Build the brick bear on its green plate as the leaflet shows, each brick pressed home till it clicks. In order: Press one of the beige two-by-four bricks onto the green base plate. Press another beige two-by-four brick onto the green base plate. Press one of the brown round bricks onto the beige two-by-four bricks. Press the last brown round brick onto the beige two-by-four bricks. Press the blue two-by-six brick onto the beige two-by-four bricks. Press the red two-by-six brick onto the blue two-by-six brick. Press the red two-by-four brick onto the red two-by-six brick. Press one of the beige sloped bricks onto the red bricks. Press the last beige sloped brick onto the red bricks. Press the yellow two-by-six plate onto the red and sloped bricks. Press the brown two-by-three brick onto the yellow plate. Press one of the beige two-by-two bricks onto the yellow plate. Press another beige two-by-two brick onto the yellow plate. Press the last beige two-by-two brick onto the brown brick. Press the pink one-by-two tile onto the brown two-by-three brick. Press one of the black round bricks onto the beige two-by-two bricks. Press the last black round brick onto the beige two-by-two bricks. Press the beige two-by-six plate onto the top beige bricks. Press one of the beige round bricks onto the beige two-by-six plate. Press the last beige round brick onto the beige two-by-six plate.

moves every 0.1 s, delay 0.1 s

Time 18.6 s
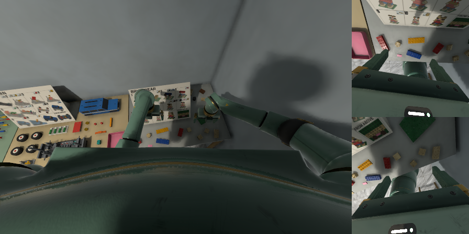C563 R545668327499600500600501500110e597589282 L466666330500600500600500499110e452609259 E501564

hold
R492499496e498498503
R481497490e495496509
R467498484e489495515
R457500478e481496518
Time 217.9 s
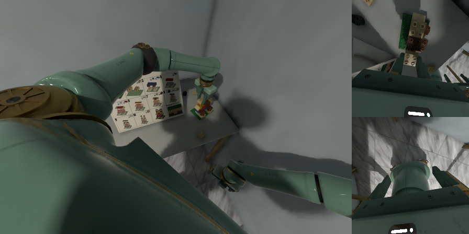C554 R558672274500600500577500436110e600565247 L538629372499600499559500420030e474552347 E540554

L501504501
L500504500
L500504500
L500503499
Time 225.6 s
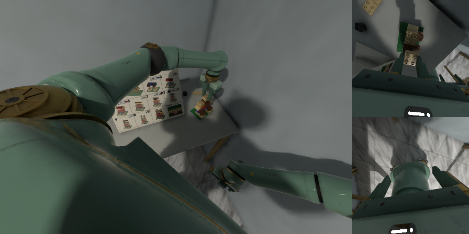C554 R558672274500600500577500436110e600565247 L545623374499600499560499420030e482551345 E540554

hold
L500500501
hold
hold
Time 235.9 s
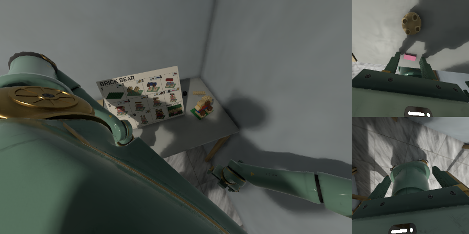C554 R558672274500600500577500436110e600565247 L449655298503598483597501522051e401548328 E540554

L500502500
hold
hold
L500500499500500500460
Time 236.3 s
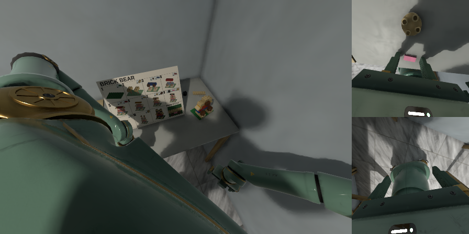C554 R558672274500600500577500436110e600565247 L449656298503598483597501522051e402549328 E540554

L500500500500500500460
L500500500500500500460
L500499500500500499490
L500499499500500499490
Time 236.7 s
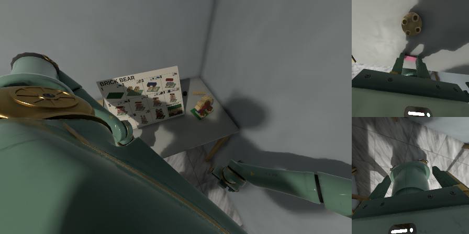C554 R558672274500600500577500436110e600565247 L449656299503598483597501522031e402549328 E540554

L499499499500500500490
hold
L500500500
hold
hold
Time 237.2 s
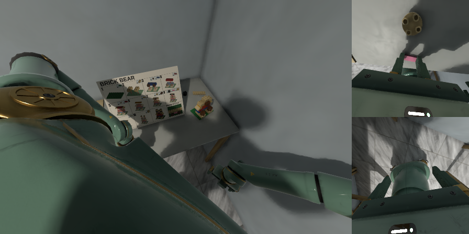C554 R558672274500600500577500436110e600565247 L449656298504598483597500522031e402549328 E540554

hold
L500485500
L501472501500501500500
L507475505500506500500
L515487509500512500500
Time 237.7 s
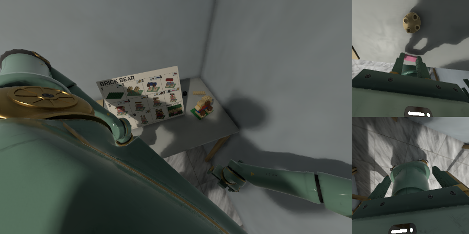C554 R558672274500600500577500436110e600565247 L449652298504598483597500522031e399545326 E540554

L521492514500516500500
L524492517500518500500
L524491516500519500500
L523491516500519500500
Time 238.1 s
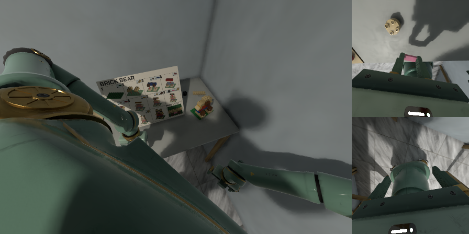C554 R558672274500600500577500436110e600565247 L457645304500598482600500501031e402546329 E540554

L524491517500519500500e521505516
L524492517500519500500e524504517
L524491517501519500500
L523491517501519500500
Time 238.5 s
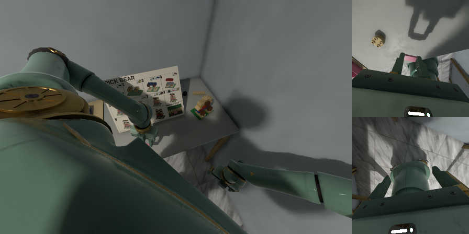C554 R558672274500600500577500436110e600565247 L467642311495598483596500474031e410549335 E540554

L523491517500519500500
L524492517500519500500
L524492517500519500500
L524491517500519500500
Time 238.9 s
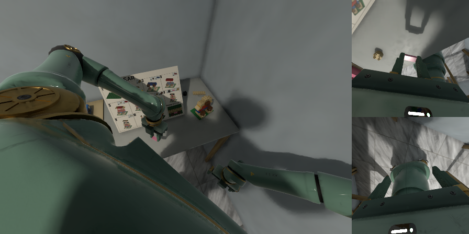C554 R558672274500600500577500436110e600565247 L475639317491598484587500451031e420550341 E540554

L524491517500519500500
L524492517501519500500
L524492517501518500500
L524492517500518500500
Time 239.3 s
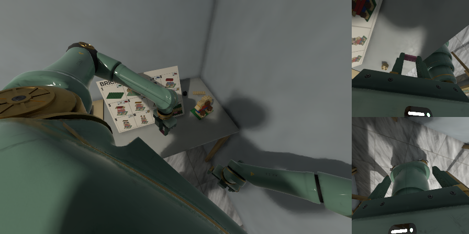C554 R558672274500600500577500436110e600565247 L486635326487598488568500426031e430550345 E540554

L524492517500519500500
L524492517500519500500
L525492517501519500500
L523493516501518500500
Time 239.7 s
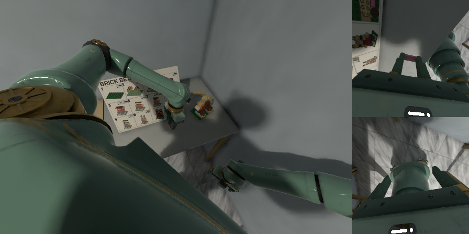C554 R558672274500600500577500436110e600565247 L496632333484598492546500411031e440549348 E540554

L514496510500511500500
L505498504500504500500
hold
hold
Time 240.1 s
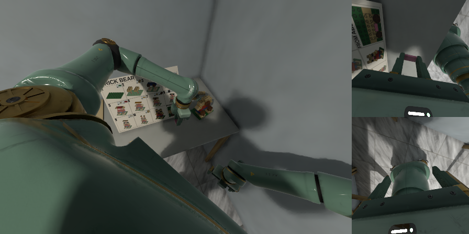C554 R557672274500600500577500436110e600565247 L503630338483598495530500404031e446549349 E540554

L510498507500507500500
L520495514500515500500
L525493517500519500500
L525493517500519500500
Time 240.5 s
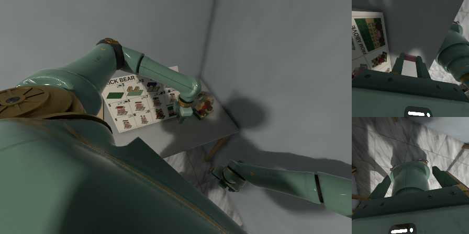C554 R558672274500600500577500436110e600565247 L507629341482598496520500402031e450549350 E540554

L525494518500519500500e524496501
L525494518501519500500e523497500
L525494518501519500500
L525494517500519500500
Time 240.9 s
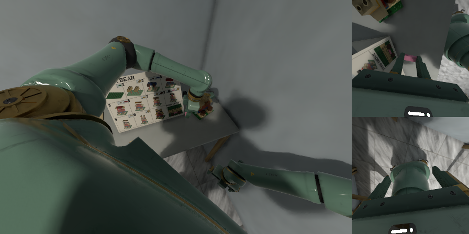C554 R557672274500600500577500436110e600565247 L517626348481598501492499400031e459548350 E540554

L526494517500519499500
L525494518501519499500
L525494518501519500500
L525494518500519500500
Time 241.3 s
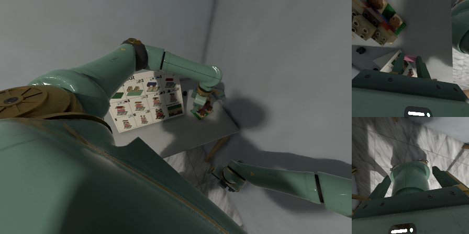C554 R558672274500600500577500436110e600565247 L528624356483598506465499406031e468549349 E540554

L526494517500519499500
L526495518501519499500
L525495518501519500500
L525494517501519500500
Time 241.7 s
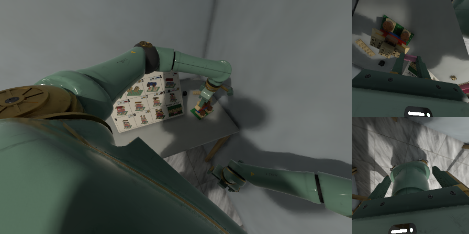C554 R558672274500600500577500436110e600565247 L538622363485598510440499420031e478550346 E540554

L522495514501516499500
L517496511501513499500
L511497508500509499500
L507498505500505500500
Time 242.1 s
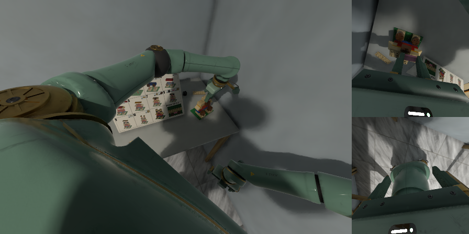C554 R557672274500600500577500436110e600565247 L547620369487598513423499436031e486551343 E540554

L504499503501502500500
L502499501501501500500
hold
hold
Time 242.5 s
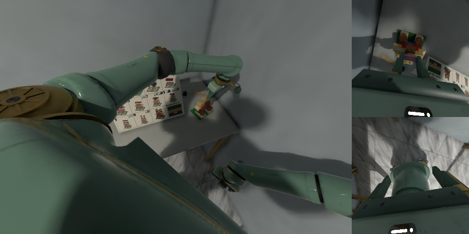C554 R557672274500600500577500436110e600565247 L550620371488598514420499440031e488552342 E540554

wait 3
L499503500
L499507500
L499512500
L500514500
